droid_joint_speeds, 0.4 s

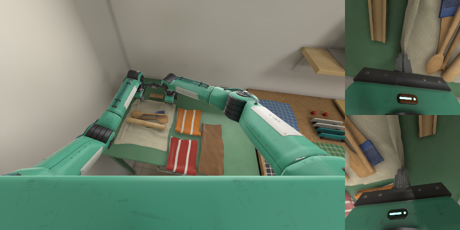R joints 65 3 -86 53 63 -75 -27, 696 11 817, 9 -2 -100, 98 -19 9, 2. L joints 43 8 -25 58 22 -91 -84, 733 204 816, 8 -1 -100, -98 18 -8, 2. Torso joints 726. Base. Head 0 55. Camera 130 1 1506, 57 0 -82, 0 -100 0

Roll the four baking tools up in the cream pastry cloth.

[0.03, 0.13, -0.07, 0.39, -0.21, -0.02, 0.31, 0.97, -0.18, 0.10, 0.03, 0.43, -0.01, 0.00, 0.08, 0.97, 0.000, 0.000, 0.000, 0.000, 0.00, 0.00]
